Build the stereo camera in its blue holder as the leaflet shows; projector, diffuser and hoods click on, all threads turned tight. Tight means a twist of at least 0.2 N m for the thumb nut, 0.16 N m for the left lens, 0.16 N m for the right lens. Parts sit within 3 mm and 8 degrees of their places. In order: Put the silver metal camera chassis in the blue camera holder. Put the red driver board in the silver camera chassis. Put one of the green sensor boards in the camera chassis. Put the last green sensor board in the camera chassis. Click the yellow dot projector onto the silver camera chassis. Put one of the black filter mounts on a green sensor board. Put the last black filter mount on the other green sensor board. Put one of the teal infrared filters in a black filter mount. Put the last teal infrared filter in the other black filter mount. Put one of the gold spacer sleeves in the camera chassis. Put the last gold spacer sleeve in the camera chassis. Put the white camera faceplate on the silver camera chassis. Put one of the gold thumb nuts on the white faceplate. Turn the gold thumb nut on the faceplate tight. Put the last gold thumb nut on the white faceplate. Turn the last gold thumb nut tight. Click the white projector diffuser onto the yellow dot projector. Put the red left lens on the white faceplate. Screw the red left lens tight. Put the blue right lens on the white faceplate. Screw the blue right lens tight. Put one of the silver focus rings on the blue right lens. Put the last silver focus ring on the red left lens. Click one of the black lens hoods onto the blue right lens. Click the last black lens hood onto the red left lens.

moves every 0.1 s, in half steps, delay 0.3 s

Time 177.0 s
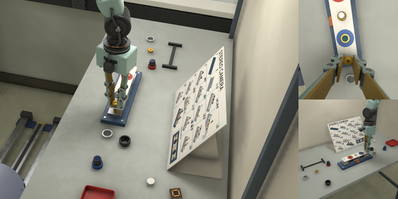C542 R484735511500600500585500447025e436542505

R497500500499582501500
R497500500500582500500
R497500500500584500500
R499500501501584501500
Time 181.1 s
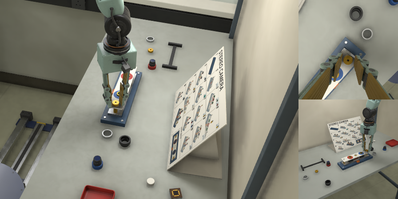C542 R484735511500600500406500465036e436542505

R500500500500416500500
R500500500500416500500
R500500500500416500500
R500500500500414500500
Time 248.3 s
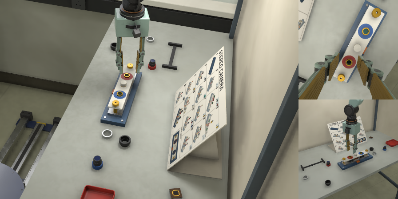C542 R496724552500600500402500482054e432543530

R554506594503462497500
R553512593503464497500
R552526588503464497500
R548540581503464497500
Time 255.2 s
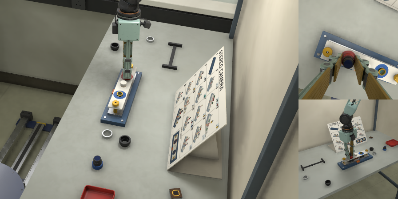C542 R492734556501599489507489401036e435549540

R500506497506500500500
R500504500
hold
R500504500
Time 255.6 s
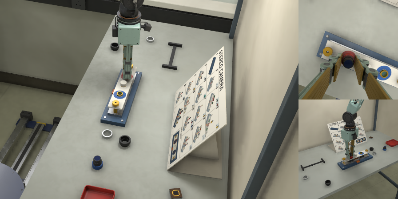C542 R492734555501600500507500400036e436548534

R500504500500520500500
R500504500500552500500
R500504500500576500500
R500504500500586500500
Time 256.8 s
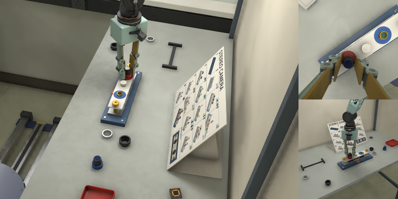C542 R492734555500600499415500448036e436548534

R500504500500586500500
R501504499500586500500
R501504499500586500500
R501504499501586499500
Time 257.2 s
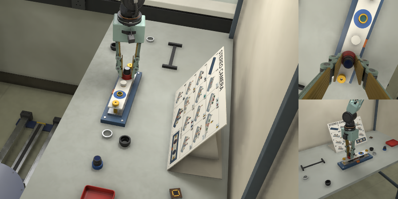C542 R492734555500600499400500499036e436548534

R500504500501586499511
R500504500500562500500
R500504500500528500500
R501504499500506500500
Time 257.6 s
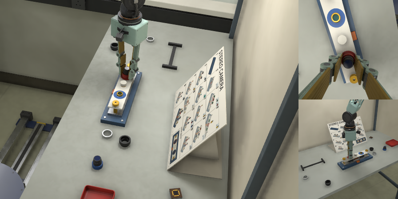C542 R492734555500600500418500557036e436549534

hold
hold
R499500501500466500500
R499500501500432500500
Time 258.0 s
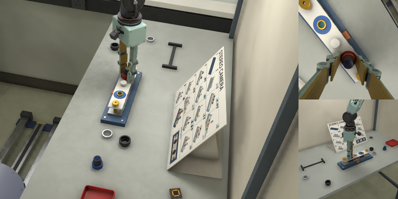C542 R493735555500600500443500582047e436549534

R500500500500416500500
R500498500500416500500
R500498500500416500500
R500500500500416500500
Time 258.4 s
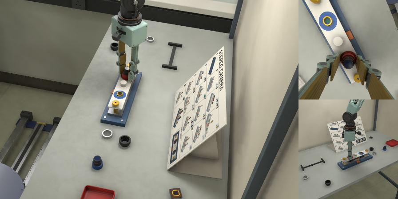C542 R493735555500600500426500567047e436549534

R500500500500416500500
R500500500500416500500
R500498500500416500500
R500500500500416500500
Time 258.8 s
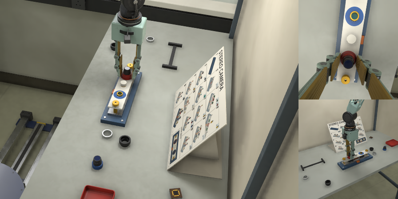C542 R493735555500600500402500519047e436549534

R500500500500416500500
R500500500500416500500
R500500500500416500500
R499500499500416500500
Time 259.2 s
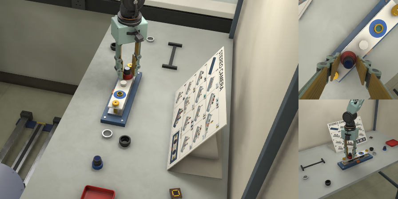C542 R493735555500600500412500452047e436548534

R500500500500416500500
R500500500500416500500
R500500500500418500500
R500500500500418500500
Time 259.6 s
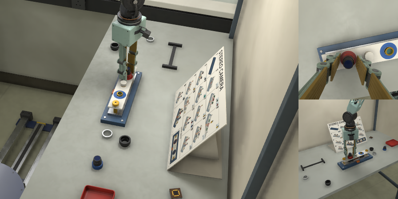C542 R493735555500600500449500414047e436548534

R500500500500416500500
R500500500500416500500
R500500500500416500500
R500500500500416500500
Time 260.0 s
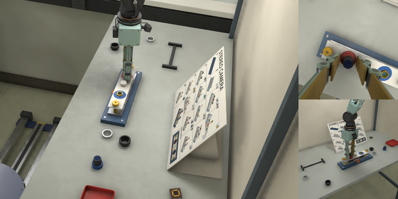C542 R493735555500600500515500401047e436548534

R500500500500416500500
R500500500499416499500
R500500500499418499500
R500500500500418500500
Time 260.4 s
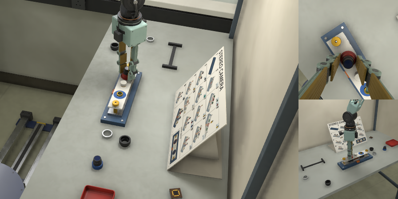C542 R492735555500600500569500428047e436548534

R501500499500416500500
R500500500500416500500
R499500501500416500500
R500500500500416500500
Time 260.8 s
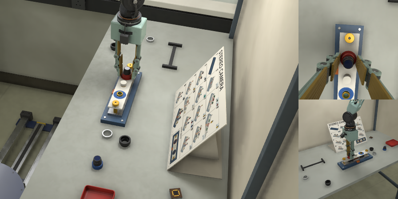C542 R492735555500600500598500481047e436548534

R500500500500416500500
R500500500500416500500
R500500500500416500500
R500500500500418500500
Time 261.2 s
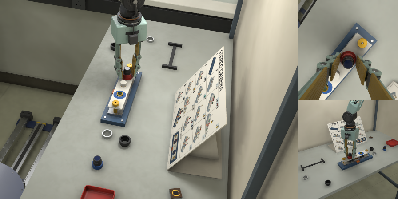C542 R493735555500600500591500541047e436548534

R500500500500418500500
R500500500500416500500
R500500500500416500500
R500500500500426500460
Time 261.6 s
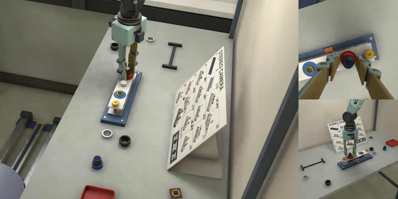C542 R493735555500600500551500586047e436548534

R500500500500458500460
R500500500500486500460
R500500500500500500460
hold
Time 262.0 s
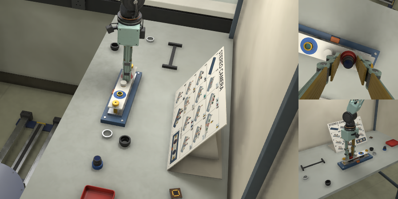C542 R492735555500600500501500600047e436548534

hold
R500500500500500500500
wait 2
R500500500500534500500
R500500500500568500500
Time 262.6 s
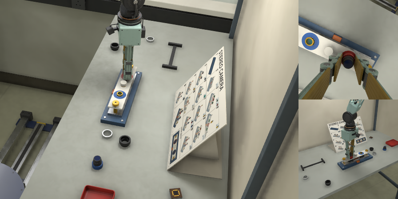C542 R493735555500600500488500599036e436548534

R500500500500584500500
R500500500500584500500
R500500500500584500500
R500500500500584500500
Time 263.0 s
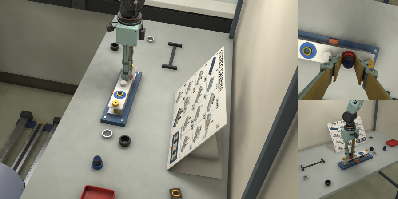C542 R493735555500600500520500598036e436548534

R500500500500584500500
R500500500500584500500
R500500500500584500500
R500500500500584500500
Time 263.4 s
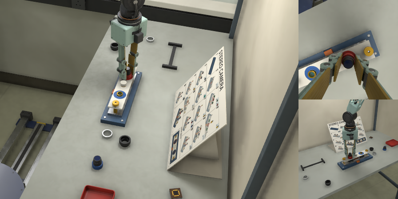C542 R492735555500600500573500569036e436548534

R500500500500584500500
R500500500500584500500
R500500500500582500500
R500500500500584500500
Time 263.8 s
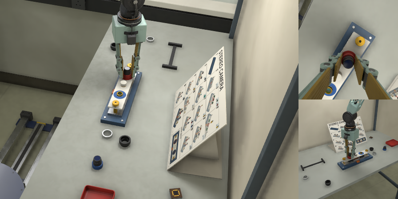C542 R492735555500600500599500514036e436548534

R500500500500584500500
R500500500500584500500
R500500500500584500500
R500500500500584500500
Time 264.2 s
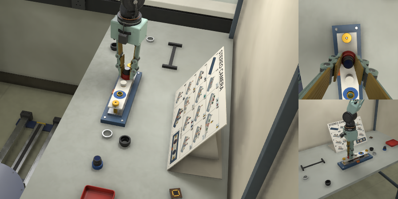C542 R492735555500600500589500454036e436548534

R500500500500584500500
R500500500500584500500
R500500500500584500500
R501500499500584500500
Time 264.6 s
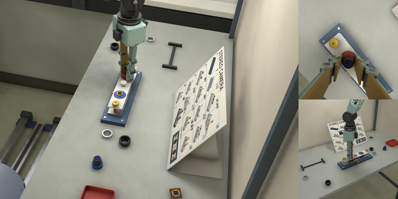C542 R492735555500600500547500412036e436548534

R501500499500584500500
R501500499500584500500
R500500500500582500500
R500500500500584500500
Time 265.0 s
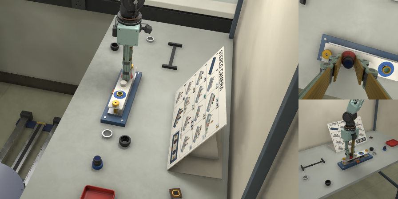C542 R492735555500600500487500401036e436549534

R500500500500584500500
R501500499500584500500
R501500499500584500500
R501500499500584500500
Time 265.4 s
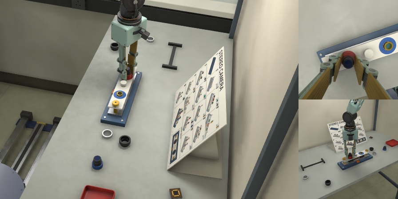C542 R492735555500600500439500421036e436549534

R500498500500584500500
R500498500500584500500
R500498500500584500500
R501498499500584500500
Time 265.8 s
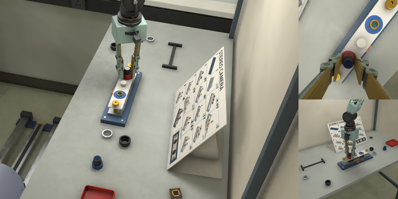C542 R492735555500600500404500471036e436549534

R501498499500584500500
R500498500500584500500
R500498500500582500500
R500498500500572500511
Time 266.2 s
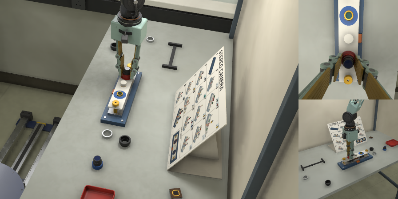C542 R492735555500600500408500539036e436549534

R500498500500544500500
hold
hold
hold
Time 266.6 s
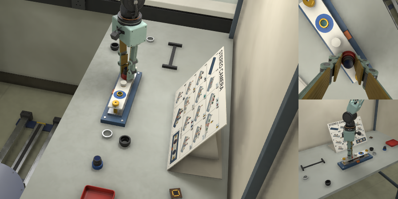C542 R493735555500600500442500581037e436549534

hold
R500500500500466500500
R500500500500432500500
R500500500500416500500
R500500500500416500500
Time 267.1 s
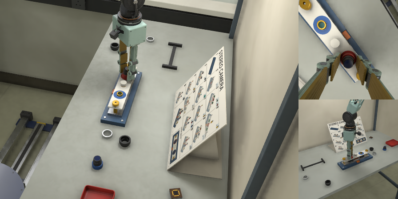C542 R493734555500600500444500583047e436548534

R500500500500416500500
R499500499500416500500
R499500499500416500500
R500500500500416500500
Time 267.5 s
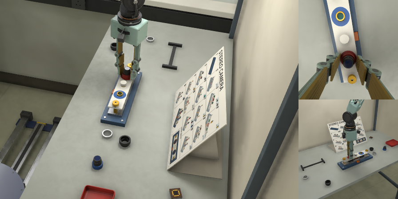C542 R493734555500600500409500542047e436548534

R500500500500416500500
R500502500500416500500
R500500500500416500500
R500500500500416500500
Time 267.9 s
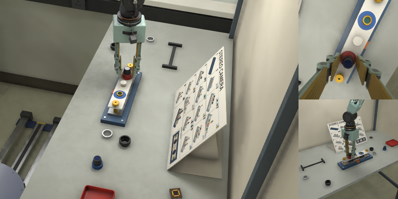C542 R492734555500600500401500489047e436548534

R500500500500416500500
R501500499500416500500
R501500499500416500500
R500500500500416500500
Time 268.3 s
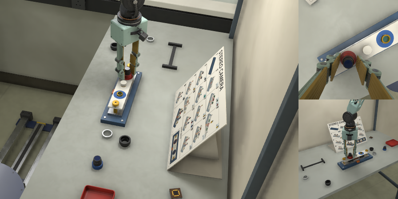C542 R492735555500600500425500434047e436548534

R500500500500416500500
R500500500500416500500
R500500500500416500500
R500500500500416500500
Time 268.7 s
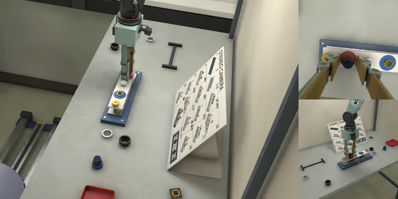C542 R493735555500600500485500401047e436548534

R500500500500418500500
R500500500499416499500
R500500500499416499500
R500500500500416500500
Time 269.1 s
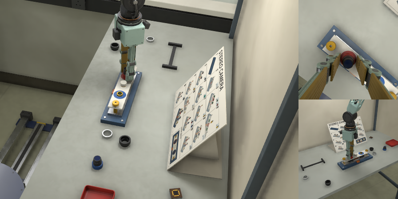C542 R493735555500600500545500410047e436549534

R500500500500416500500
R500500500500416500500
R499500501500416500500
R500500500500416500500
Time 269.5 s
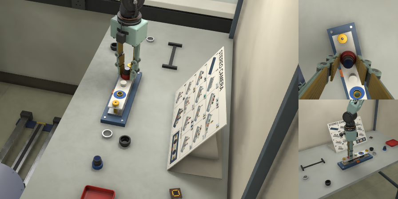C542 R493735555500600500584500446047e436548534

R500500500500416500500
R500500500500418500500
R500500500500418500500
R500500500500416500500
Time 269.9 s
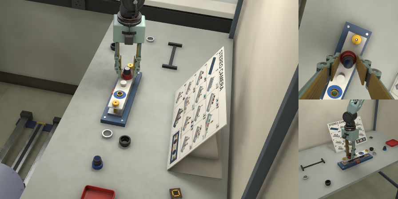C542 R492735555500600500599500512047e436548534

R500500500500416500500
R500500500500416500500
R500500500500416500500
R500500500500416500500
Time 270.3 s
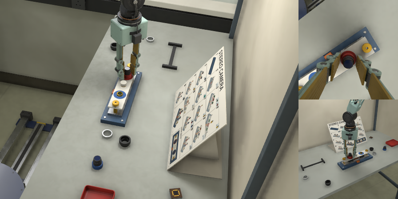C542 R492735555500600500575500567047e436548534

R500500500500416500500
R500500500500426500460
R500500500500458500460
R500500500500486500460
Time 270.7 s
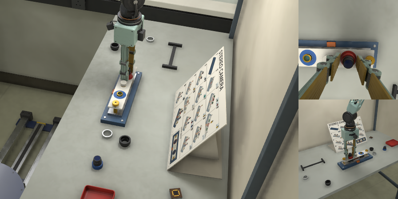C542 R492735555500600500522500597047e436549534

R500500500500500500460
hold
hold
hold
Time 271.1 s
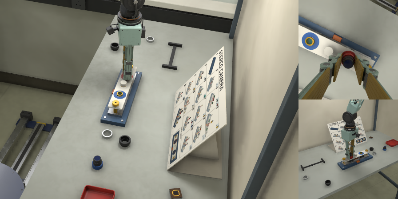C542 R492735555500600500488500599036e436549534

hold
R500500500500534500500
R500500500500568500500
R500500500500584500500
R500500500500584500500
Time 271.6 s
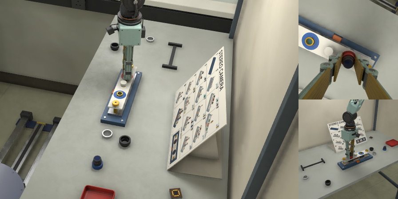C542 R492735555500600500488500599036e436549534

R500500500500584500500
R500500500500584500500
R500500500500584500500
R500500500500584500500
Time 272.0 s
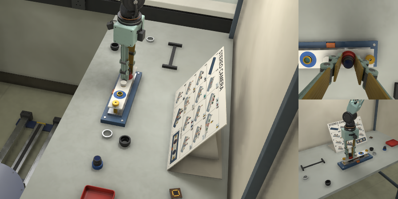C542 R492735555500600500541500591036e436549534

R500500500500584500500
R500500500500584500500
R500500500500584500500
R500500500500584500500
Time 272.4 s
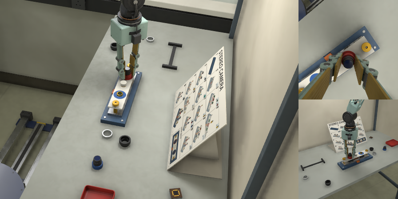C542 R492735555500600500582500557036e436549534

R500500500500584500500
R500500500500584500500
R500500500500584500500
R500500500500584500500
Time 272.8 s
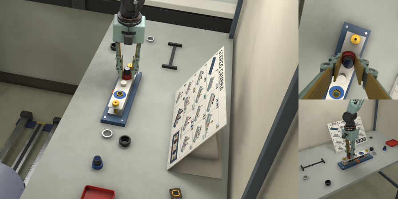C542 R492735555500600500600500492036e436549534

R500500500500584500500
R500500500500584500500
R500500500500584500500
R500500500500584500500
